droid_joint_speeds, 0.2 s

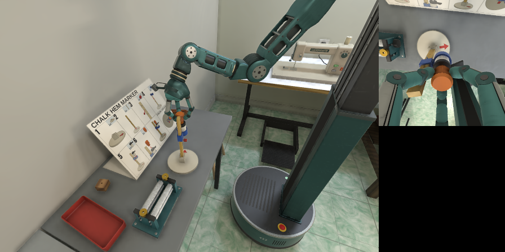R joints -33 31 84 23 -82 149, 484 315 1021, -3 1 -100, -38 -92 0, 28, tips 0 -23 151, 20 12 152, -18 11 152. Torso joints 815. Base. Camera 165 836 1462, 37 -68 -63, -90 -43 -5

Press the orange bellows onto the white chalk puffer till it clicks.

[-0.02, 0.00, 0.00, -0.03, 0.01, 0.01, 0.91, 0.000, -0.006, 0.001, 0.005, 0.003, 0.003, -0.005, 0.003, 0.000, 0.000, 0.000, 0.000, 0.00]
